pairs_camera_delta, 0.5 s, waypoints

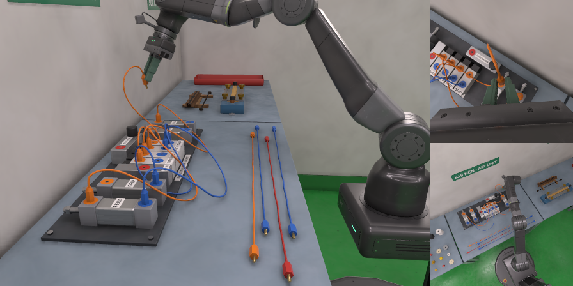R -207 -202 1067, -40 91 9, -53 -31 79, 14. Base. Camera 1194, -1 -94 -34

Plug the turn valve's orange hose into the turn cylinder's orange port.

position x=+7 y=+93 z=+37 rotation rx=-7.4 ry=-1.2 rz=+9.7 grip=-14 | base forward=+0 left=+0 turn_left=+0.0
